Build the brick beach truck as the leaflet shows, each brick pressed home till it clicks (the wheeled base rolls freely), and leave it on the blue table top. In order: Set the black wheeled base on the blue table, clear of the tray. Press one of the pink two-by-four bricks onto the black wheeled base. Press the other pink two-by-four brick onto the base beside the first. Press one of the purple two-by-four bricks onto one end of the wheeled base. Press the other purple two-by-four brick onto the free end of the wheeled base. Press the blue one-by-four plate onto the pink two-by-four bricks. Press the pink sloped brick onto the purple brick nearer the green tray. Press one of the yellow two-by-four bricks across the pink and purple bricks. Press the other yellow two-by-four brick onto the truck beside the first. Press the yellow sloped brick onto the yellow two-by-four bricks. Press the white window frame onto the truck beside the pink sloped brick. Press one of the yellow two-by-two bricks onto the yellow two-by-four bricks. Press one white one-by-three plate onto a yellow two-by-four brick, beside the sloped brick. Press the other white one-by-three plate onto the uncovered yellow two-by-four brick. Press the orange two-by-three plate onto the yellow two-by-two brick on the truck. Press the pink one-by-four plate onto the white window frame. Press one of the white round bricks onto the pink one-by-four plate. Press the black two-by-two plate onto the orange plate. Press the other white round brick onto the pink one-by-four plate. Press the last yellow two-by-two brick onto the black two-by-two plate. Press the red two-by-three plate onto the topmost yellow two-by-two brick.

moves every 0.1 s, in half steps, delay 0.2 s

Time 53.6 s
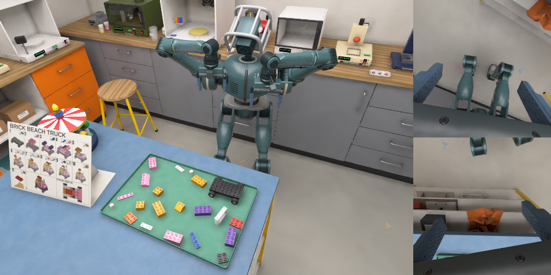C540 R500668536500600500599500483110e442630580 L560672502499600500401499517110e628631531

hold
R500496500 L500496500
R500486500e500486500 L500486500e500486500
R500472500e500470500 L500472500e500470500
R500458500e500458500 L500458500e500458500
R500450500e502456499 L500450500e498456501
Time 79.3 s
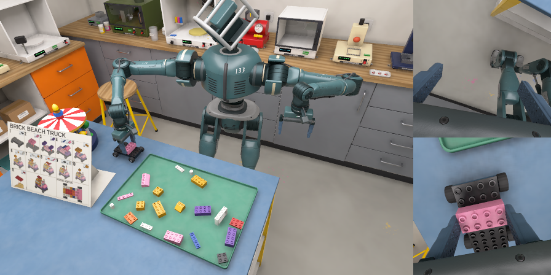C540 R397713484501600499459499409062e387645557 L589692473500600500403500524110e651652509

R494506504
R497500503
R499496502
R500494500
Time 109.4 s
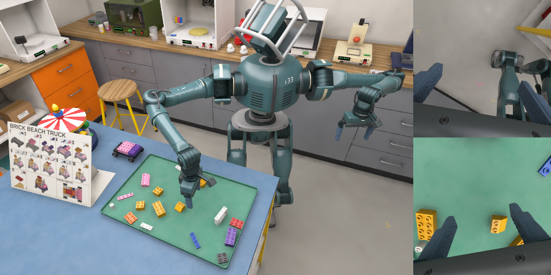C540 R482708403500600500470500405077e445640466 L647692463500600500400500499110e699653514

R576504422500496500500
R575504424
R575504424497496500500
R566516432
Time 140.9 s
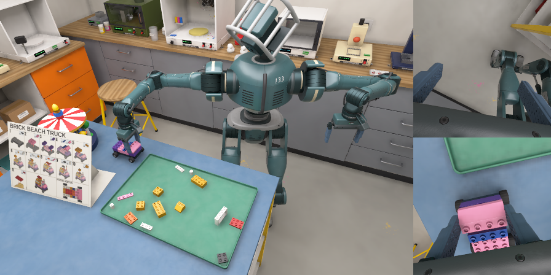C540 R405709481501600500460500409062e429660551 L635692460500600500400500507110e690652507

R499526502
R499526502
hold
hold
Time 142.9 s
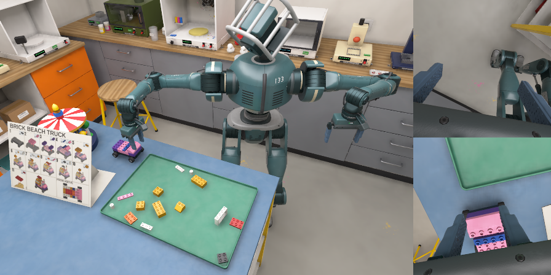C540 R415701475501600500457500410045e427659547 L635692460500600500400500506110e690652507

R593506447498510499500e483486443
R592506449498510499500
R592504446498510499500
R592506449500510500500
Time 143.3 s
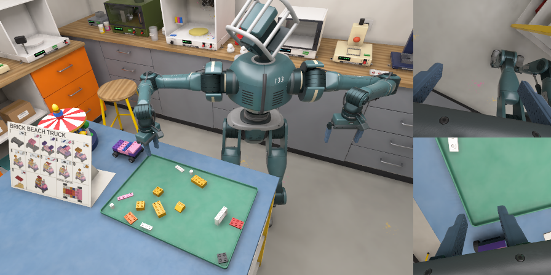C540 R434702464500600500451500413045e424656538 L635692460500600500400500506110e690652507

R592506446500510500500
R591504448498510499500
R591504448498510499500
R592506449498510499500
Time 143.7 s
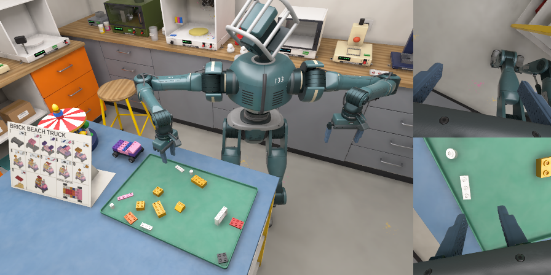C540 R453703453500600500445500417045e421648521 L635692460500600500400500506110e690652507

R591510448500510500500e524464393
R586516451500510500500e529470399
R568534459e529486418
R549550473e523502441
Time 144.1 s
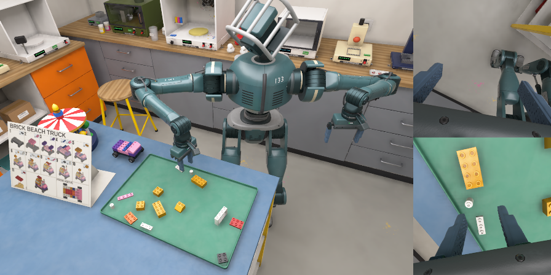C540 R472705442499600500439500421045e424641498 L635692460500600500400500506110e690652507

R523536487e513506470
R508512496e502504494
R498500499498502499500e502500501
hold
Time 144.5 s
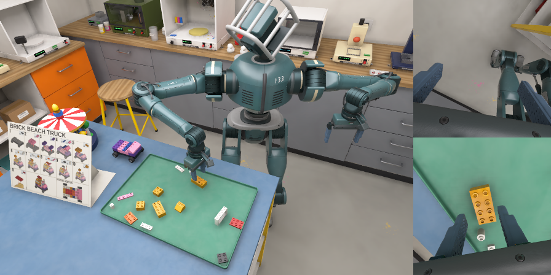C540 R483712436499600500437500423045e430640484 L635692460500600500400500507110e690652507

R500500500
R500502500
R497516501500498500500
R494530498
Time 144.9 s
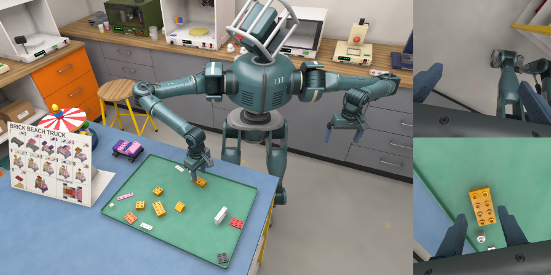C540 R483712436500600500436500423045e430640485 L635692460500600500400500506110e690653507

R496538499
R498538499501500498500
R500526500
R500516500
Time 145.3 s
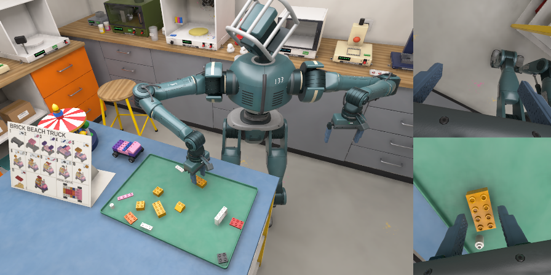C540 R483718436500600500437500423045e430642484 L635692460500600500400500506110e690653507

hold
hold
hold
R500500500500500500474
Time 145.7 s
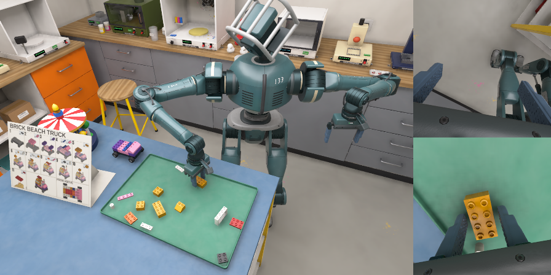C540 R482722436500600500437500423045e430643483 L635692460500600500400500506110e690653507

hold
hold
hold
hold
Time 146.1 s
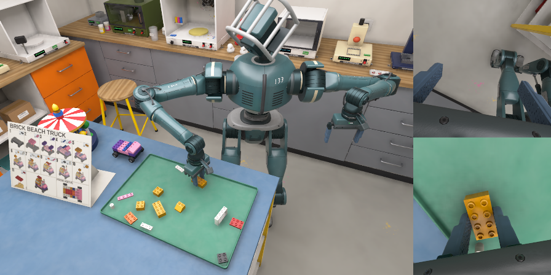C540 R482722436500600500437500423031e430643483 L635692460500600500400500506110e690653507

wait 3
R496468502
R488438504
R464424517
R440432532500498500500
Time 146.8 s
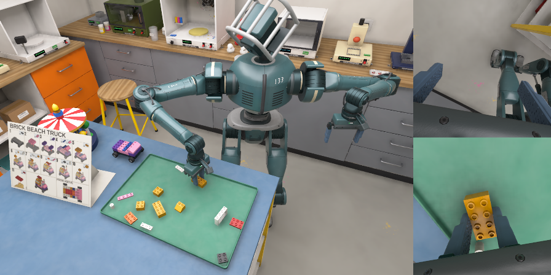C540 R482717436500600500437500423030e429642486 L635692460500600500400500506110e690653507

R416452542500494500500
R406476547500492500500
R398490552502492501500
R399492550501492503500
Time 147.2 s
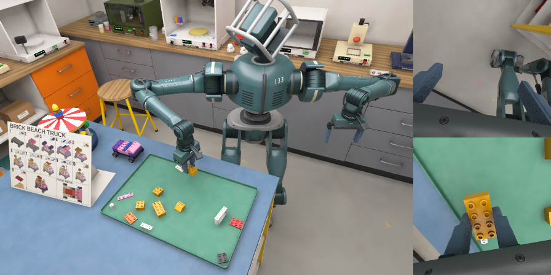C540 R471706442501600499438500421030e424642500 L635692460500600500400500507110e690653507

R399492550501492503500
R398492552502490501500
R399492550500490500500
R398492552500492500500e515532575
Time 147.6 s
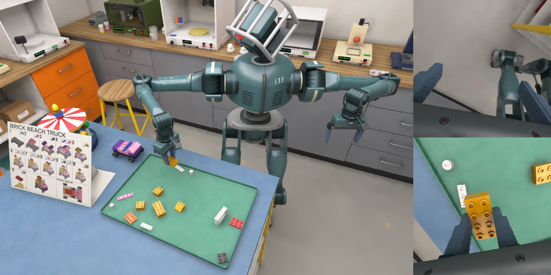C540 R449704453500600499443500418030e421649522 L635692460500600500400500506110e690653507

R398490552502492501500e515530563
R399490550502492501500e515524546
R401492551502490501500e514518541
R399492550501490503500e513514535
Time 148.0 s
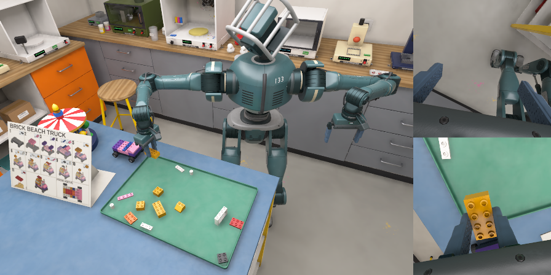C540 R428702463501600499448500414030e424656538 L635692460500600500400500506110e690652507

R399492550501492503500e509508526
R399490550500492500500e506502516
R401496551502492501500e505504511
R402504550501492503500
